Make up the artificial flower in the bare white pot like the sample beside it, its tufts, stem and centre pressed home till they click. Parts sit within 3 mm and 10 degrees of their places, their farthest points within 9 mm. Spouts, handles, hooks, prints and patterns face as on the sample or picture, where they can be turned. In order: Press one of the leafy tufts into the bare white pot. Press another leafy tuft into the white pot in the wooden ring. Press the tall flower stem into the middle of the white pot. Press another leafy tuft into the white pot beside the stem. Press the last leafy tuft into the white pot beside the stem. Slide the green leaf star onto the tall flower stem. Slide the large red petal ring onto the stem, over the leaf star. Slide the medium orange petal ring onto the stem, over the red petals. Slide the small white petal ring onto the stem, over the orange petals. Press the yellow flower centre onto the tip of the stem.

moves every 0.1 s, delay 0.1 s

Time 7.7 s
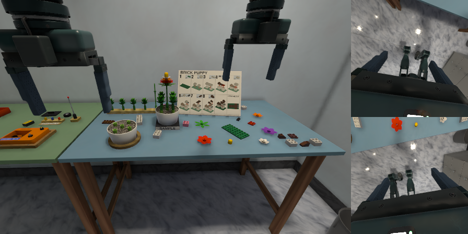C527 R545524347499600500600501507110e579491284 L449531314500600500600500507110e397491263 E495527

hold
R500498500 L500498500
R500492500e500492500 L500492500e500492500
R500484500e500483500 L500483500e500483500
R500477500e499478500 L500477500e500478500
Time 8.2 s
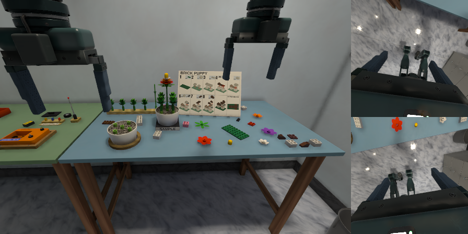C527 R545524347499600500600501507110e579492284 L449530314500600500600500507110e397492263 E495527

R500474500e498478500 L500474500e501478500
R500475500e498479500 L500475500e501478500
R500479500e500479500 L500479500e500479500
R500480500e501479500 L500481500e500479500
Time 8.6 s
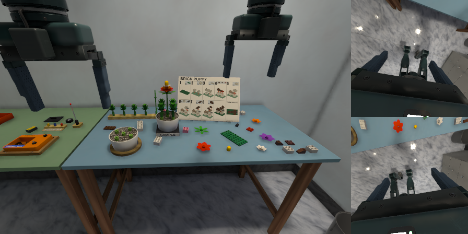C527 R545522347499600500600501507110e578492284 L449529313500600500600500507110e397492263 E495527

R500479500e500479500 L500480500e500479500
R500480500e500480500 L500479500e500480500
R500482500e501480500 L500481500e500480500
R500486500e503481500 L500486500e498481500
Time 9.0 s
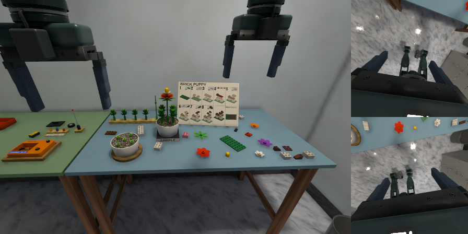C527 R545523347499600500600501507110e578492284 L449529313500600500600500507110e397492263 E495527

R500493500e503488500 L500493500e498488500
hold
hold
hold
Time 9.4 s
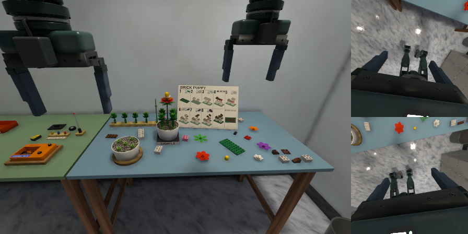C527 R545525347500600500600500507110e579491284 L449531314500600500600500507110e397491263 E495527

hold
hold
B504502500
B512506501
B522511503
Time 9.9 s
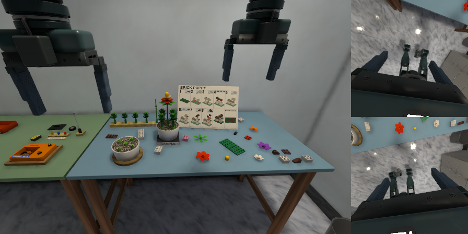C527 R545524347499600500600501507110e579491284 L449531314500600500600500507110e397491263 E495527

B531515504
B538519504
B545523505
B551526506
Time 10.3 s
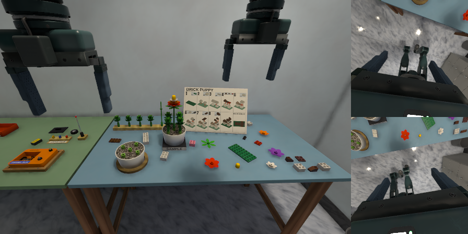C527 R545524347499600500600501507110e580491282 L449531314500600500600500507110e398491261 E495527

B556528507
B560530507
B561531507
B562531507
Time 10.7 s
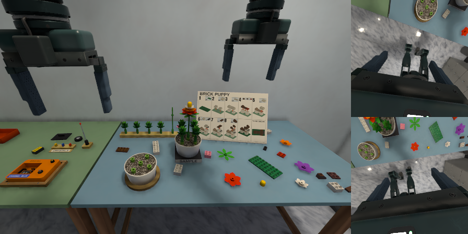C527 R545524347499600500600501507110e581491281 L449531314500600500600500507110e399491260 E495527

B560530507
B559529506
B555528506
B550525506
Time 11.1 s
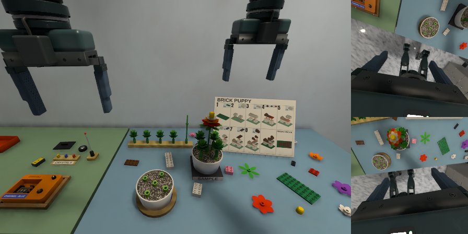C527 R545524347499600500600501507110e579491284 L449531314500600500600500507110e397491263 E495527

B543522505
B535518504
B527514503
B519509502
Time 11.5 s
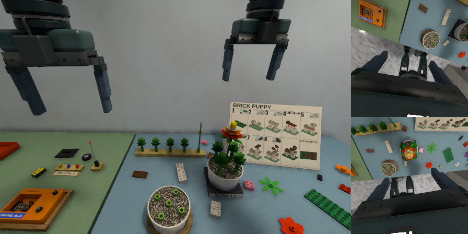C527 R545524347500600500600500507110e580491282 L450531313500600499600500507110e398491261 E495527

B510504501
hold
hold
hold
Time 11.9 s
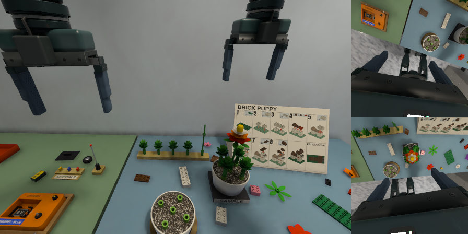C527 R545524347499600500600501507110e579491284 L449531314500600500600500507110e397491263 E495527

hold
hold
hold
hold
E492510
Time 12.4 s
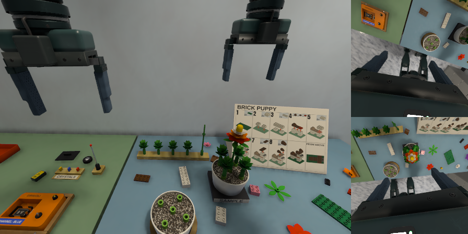C527 R545524347499600500600501507110e579491284 L449531314500600500600500507110e397491263 E495527

E474532
E454557
E445569
E453559
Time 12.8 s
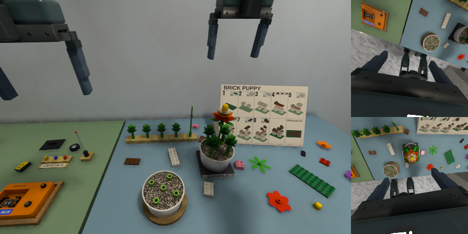C536 R531521353499600500598501519110e572488294 L440528308500600500598500519110e394488252 E488536

hold
hold
hold
hold
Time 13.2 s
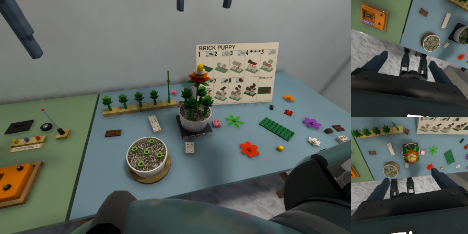C545 R514518357499600500595501531110e563485305 L430524301500600500595500531110e391485239 E481545

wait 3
B502499498
B508496493
B512495490
B509496493
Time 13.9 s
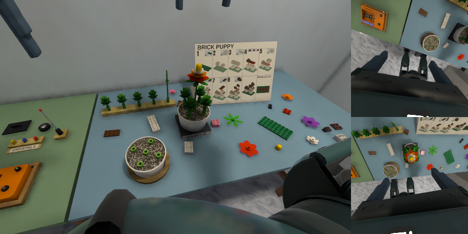C545 R514518357500600500595500532110e563485305 L430524301500600500595500532110e392485240 E481545

hold
hold
hold
hold
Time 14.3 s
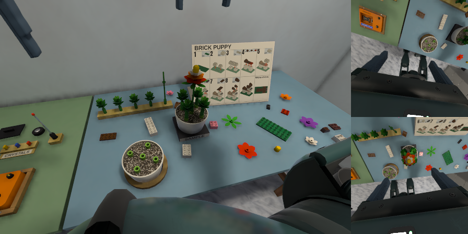C545 R514518357499600500595501532110e563485305 L430524301500600500595500532110e392485239 E481545

hold
hold
R506508502500500500460e509506504 L501510506503503500460
R513518505500500500460e518512507 L502521515506506499460
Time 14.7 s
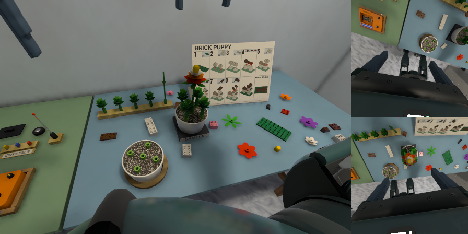C545 R514518357499600500595501532110e563485305 L430524301500600500595500532110e391485239 E481545

R521530510500501500460 L504534524510509498460
R526537511500501500460e529520508 L505542530513511498460
R529542511500501500460e531525509 L505546532515512498460
R530543512500501500460e530526507 L506547533515513497460
